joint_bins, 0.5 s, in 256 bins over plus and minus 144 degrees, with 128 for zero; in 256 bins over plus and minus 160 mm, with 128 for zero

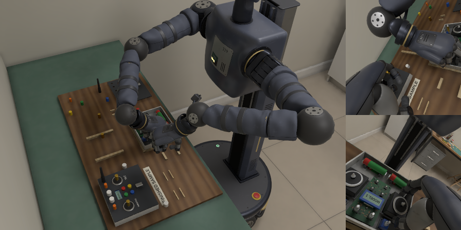R joints 82 -5 -98 59 122 -101 -113, 424 64 44, -6 -8 -100, -100 1 6, 41, tips 15 18 124, 24 74 125, 6 74 125, -10 43 56, -22 42 50. L joints 131 66 -137 128 79 -40 29, 454 215 138, 0 0 -100, -81 59 0, 15, tips 17 -25 106, 17 -68 108, 6 -44 74, -10 -40 66, -21 -39 60. Torso joints 631. Base. Camera 764 894 1018, -32 -64 -69, -90 44 1

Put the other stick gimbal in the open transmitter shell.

128 131 128 134 126 133 129 69 128 126 129 128 129 128 128 129 128 128 128 128 128 128 128 128 128 128 128 128 128 128 40 128 128 128 128 128 128 128 128 128 128 128 128 128 128 128 128 128 128 128
